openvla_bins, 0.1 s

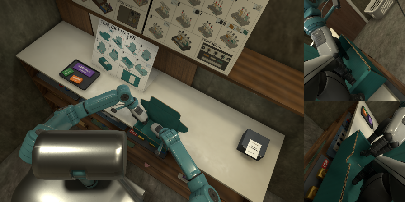R 36 181 1220, 15 39 91, -60 -69 40, 27, tips 14 19 125, 15 78 125, 6 43 74. L -62 109 1228, -2 39 92, -81 -55 22, 5, tips 16 -35 123, 15 -65 125, 7 -43 69. Base. Camera 1945, 5 -53 -85

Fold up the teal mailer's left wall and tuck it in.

128 128 128 128 128 128 92 129 127 128 128 128 128 128 128 128 127 128 129 128 129 129 0 128 126 127 128 129 128 128 128 128 128 128 128
